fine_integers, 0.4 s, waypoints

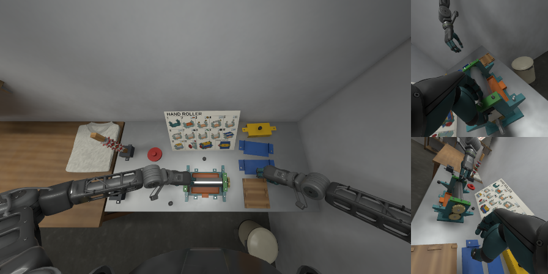R 276 -293 1005, 0 1 -100, 54 84 1, 33, tips 15 23 124, 24 70 125, 6 71 125, -10 41 66. L 259 105 955, 1 -2 -100, -4 100 -2, 38, tips 14 -21 125, 24 -76 126, 7 -73 125, -10 -41 66. Base. Head 0 69. Camera 216 0 1722, 36 0 -93, 0 -100 0
27558,-29288,100468,-8773,-30147,-116,3269,1485,2304,12411,2384,7028,12520,643,7118,12492,-984,4053,6626,25910,10494,95536,-551,31322,-321,3841,1449,-2067,12469,2351,-7564,12578,665,-7251,12480,-993,-4052,6570,0,0,0,8,12015

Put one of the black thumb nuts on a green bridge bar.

27558,-29274,100493,-8771,-30147,-115,3267,1472,2264,12403,2389,7076,12566,644,7122,12488,-984,4052,6636,28657,10007,98020,-556,31319,-284,3683,1460,-2000,12478,2352,-7318,12579,669,-7250,12481,-992,-4053,6586,-1,2,-4,15,12013
